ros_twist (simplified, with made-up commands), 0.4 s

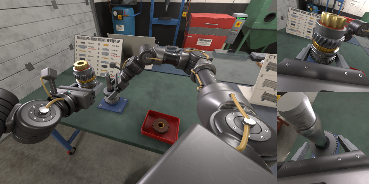R 581 -238 107, 35 61 -71, 86 -50 0, 98. L 490 -131 259, 62 -74 -26, -77 -64 0, 72. Head -40 41. Camera 116 -55 520, 57 -48 -66, -64 -77 0

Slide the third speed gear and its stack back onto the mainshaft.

right_twist: {linear: {x: -0.025, y: -0.044, z: 0.021}, angular: {x: -0.01, y: -0.01, z: 0.01}}
right_gripper: {position: 0.098}
left_twist: {linear: {x: 0.030, y: -0.036, z: 0.000}, angular: {x: 0.00, y: 0.00, z: 0.00}}
left_gripper: {position: 0.062}
head: {pan: 0.00, tilt: 0.00}
